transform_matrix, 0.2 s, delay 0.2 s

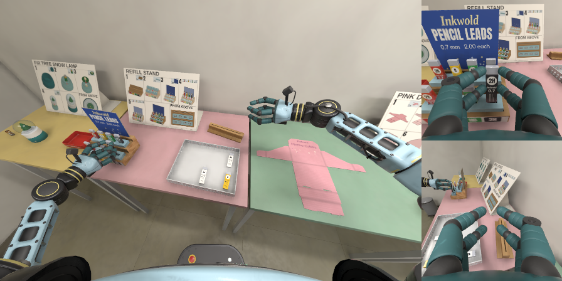R 575 -157 249, 43 86 -26, 90 -43 5, 16, tips 19 -16 131, 19 16 131, -19 16 132, -19 -16 131. L 493 438 114, 96 -23 -18, -24 -97 -3, 18, tips 18 18 130, 19 -16 130, -19 -17 131, -19 17 131. Base. Head 1 49. Camera 130 1 584, 65 1 -76, 1 -100 0
right matrix: 0.070 0.900 0.431 0.575 0.254 -0.434 0.864 -0.157 0.965 0.049 -0.259 0.249; gripper: 0.016; thumb: 0.019 -0.016 0.131; index: 0.019 0.016 0.131; middle: -0.019 0.016 0.132; ring: -0.019 -0.016 0.131
left matrix: 0.166 -0.235 0.958 0.493 -0.069 -0.972 -0.227 0.438 0.984 -0.028 -0.178 0.114; gripper: 0.018; thumb: 0.018 0.018 0.130; index: 0.019 -0.016 0.130; middle: -0.019 -0.017 0.131; ring: -0.019 0.017 0.131
base: 0.000 0.000 0.000
head: 0.009 0.861

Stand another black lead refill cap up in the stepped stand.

right matrix: 0.070 0.900 0.431 0.575 0.254 -0.434 0.864 -0.157 0.965 0.049 -0.258 0.249; thumb: 0.019 -0.017 0.131; index: 0.019 0.017 0.131
left matrix: 0.154 -0.229 0.961 0.496 -0.067 -0.973 -0.221 0.436 0.986 -0.031 -0.165 0.108; gripper: 0.003; thumb: 0.018 0.014 0.129; index: 0.019 -0.011 0.129; middle: -0.019 -0.010 0.128; ring: -0.019 0.010 0.129
